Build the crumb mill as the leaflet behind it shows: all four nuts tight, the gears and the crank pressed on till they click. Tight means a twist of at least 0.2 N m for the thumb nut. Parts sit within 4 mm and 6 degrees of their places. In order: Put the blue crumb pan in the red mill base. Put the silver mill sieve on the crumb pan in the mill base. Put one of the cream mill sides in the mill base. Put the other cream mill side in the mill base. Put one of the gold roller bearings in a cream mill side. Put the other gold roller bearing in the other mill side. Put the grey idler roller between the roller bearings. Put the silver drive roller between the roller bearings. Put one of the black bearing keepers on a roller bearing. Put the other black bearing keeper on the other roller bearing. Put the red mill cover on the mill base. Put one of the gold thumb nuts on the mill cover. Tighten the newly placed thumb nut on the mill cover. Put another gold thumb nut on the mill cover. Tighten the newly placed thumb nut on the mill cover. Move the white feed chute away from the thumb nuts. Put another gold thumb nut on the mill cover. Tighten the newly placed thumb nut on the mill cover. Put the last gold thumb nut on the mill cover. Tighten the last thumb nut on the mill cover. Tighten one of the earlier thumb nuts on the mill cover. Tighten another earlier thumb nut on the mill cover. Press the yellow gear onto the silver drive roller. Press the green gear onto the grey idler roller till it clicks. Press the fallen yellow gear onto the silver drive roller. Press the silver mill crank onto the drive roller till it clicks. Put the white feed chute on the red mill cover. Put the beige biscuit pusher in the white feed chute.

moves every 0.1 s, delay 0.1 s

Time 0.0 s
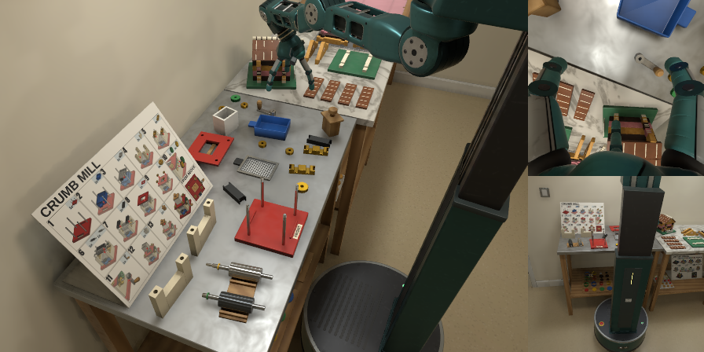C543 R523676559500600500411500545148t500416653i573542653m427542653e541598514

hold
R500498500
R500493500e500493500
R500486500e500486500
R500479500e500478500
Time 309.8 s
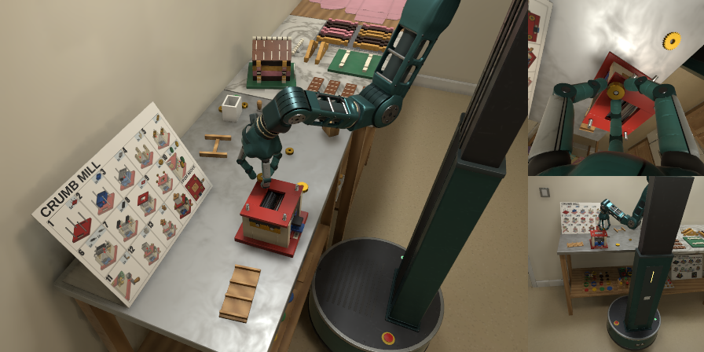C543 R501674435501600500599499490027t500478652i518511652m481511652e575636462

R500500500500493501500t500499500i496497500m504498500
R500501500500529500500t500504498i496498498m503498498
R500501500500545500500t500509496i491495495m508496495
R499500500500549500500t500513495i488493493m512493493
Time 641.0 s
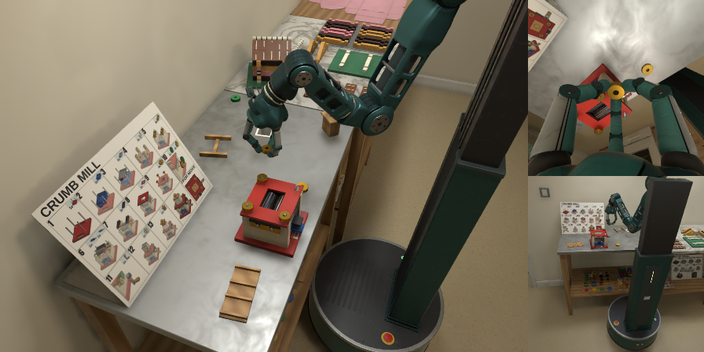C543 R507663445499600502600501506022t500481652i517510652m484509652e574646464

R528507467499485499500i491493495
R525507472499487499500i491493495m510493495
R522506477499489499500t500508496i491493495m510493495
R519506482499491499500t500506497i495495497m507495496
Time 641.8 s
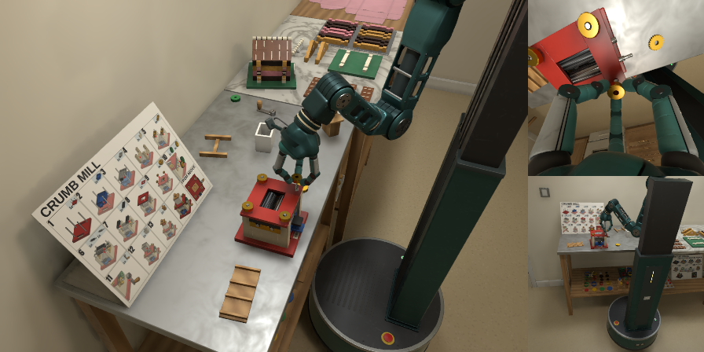C543 R524668428499600500594500533022t500481652i517510652m484509652e585649464

Rt500505498i494495497m507495496
Ri494495497m507495496
Ri494495497m507495496
Ri494495497m507495497
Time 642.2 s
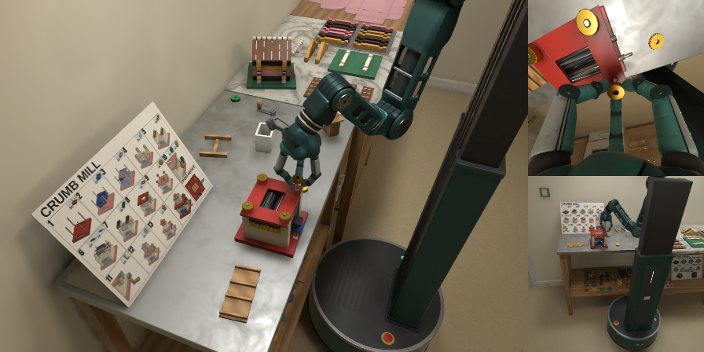C543 R524668428500600500594500533022t500480652i517510652m484509652e585649464

Ri494495497m507495497
Ri494495497m507495497
Ri494495497m507495496
R499502500i494495497m507495496
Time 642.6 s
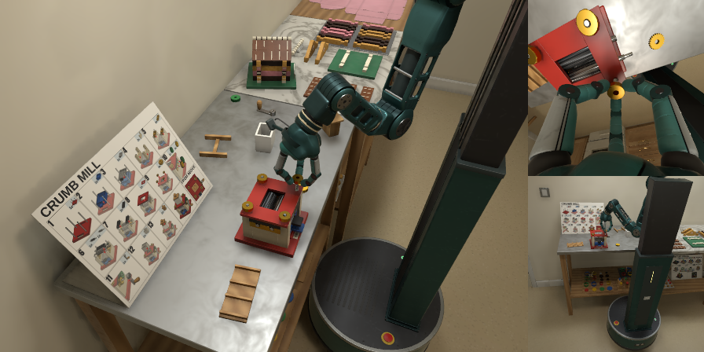C543 R524668428500600500594500533022t500480652i517510652m484509652e584649464

R499505499500500499500i494495497m507495496
R500505500i494495497m507495497
R500504500i494495497m507495497
R500504500i494495497m507495497
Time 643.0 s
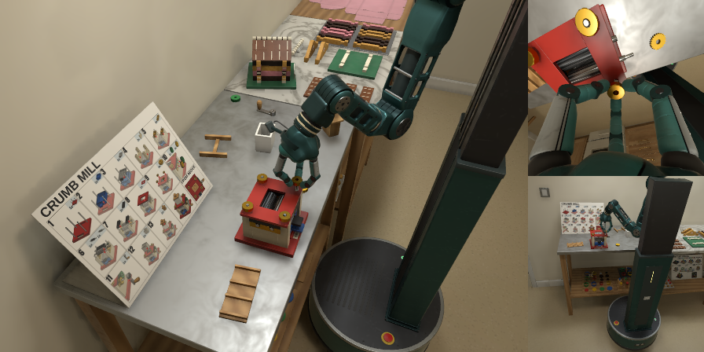C543 R523670428501600500594500533022t500480652i517510652m484509652e585649465

R500503500i494495497m507495497
Ri494495497m507495497
Ri494495497m507495496
R500500500i494495497m507494496
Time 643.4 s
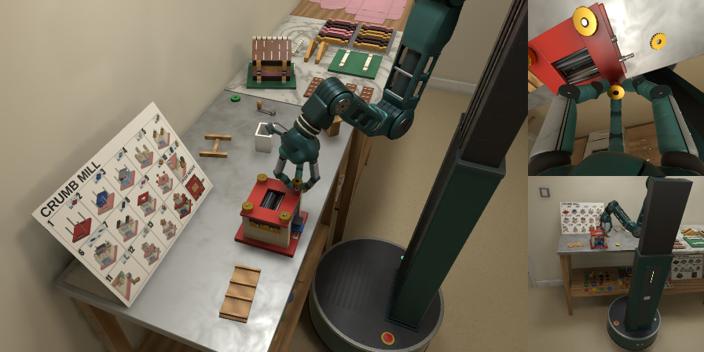C543 R523671428501600500594499533022t500480652i517510652m484509652e585649465

Ri494495497m507494496
Ri494494497m507495497
Ri494494497m507495497
Ri494494497m507495497
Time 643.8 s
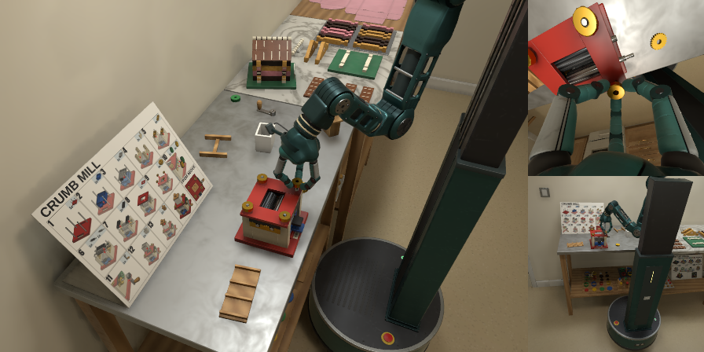C543 R523671428500600500594500533022t500480652i517510652m484509652e585649465

Ri494494497m507494496
R500500500i494494497m507494496
R500503500i494494497m507494496
R500506500i494494497m507495497
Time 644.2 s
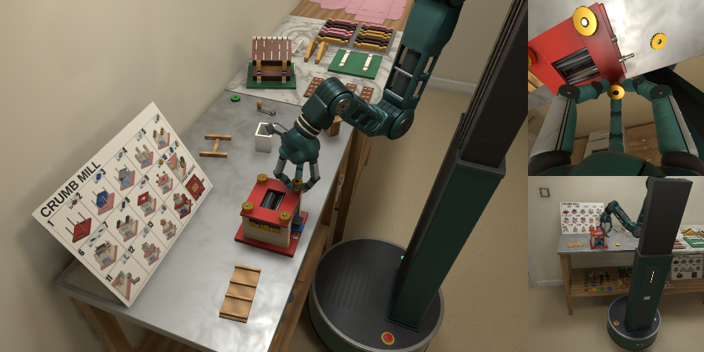C543 R523671428500600500594500533022t500480652i517510652m484509652e586649465

R500507500i494494497m506495497
R500506501i494494497m506495497
R500504501i494494497m507494496
Ri494494497m507494496
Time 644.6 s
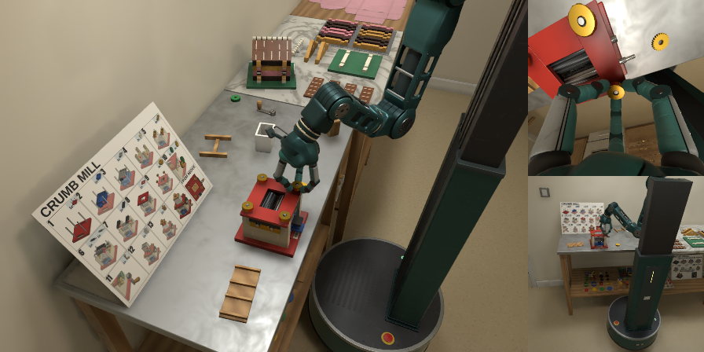C543 R524673428500600500594500533022t500481652i517510652m484509652e587649466

Rt500506498i494494497m508493496
Rt500507497i493493496m509493495
Ri492493496m509493495
Rt500508497i491493495m510492494
R499500500500503500500i491493495m510492494
R499500500500515500500i491493495m510492495
R499500500500527500500i491493495m510492495
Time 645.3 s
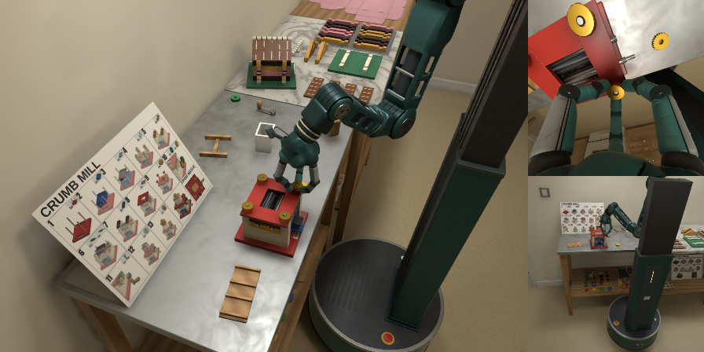C543 R524673428501600500596499529022t500481652i517510652m484509652e586649465

R499500500500533500500t500506497i493494496m508493495
R499500500500535500500t500505498i495495497m507494496
R499500500500535500500i494494497m507494496
R499500500501534500500t500506497i493493496m509493495
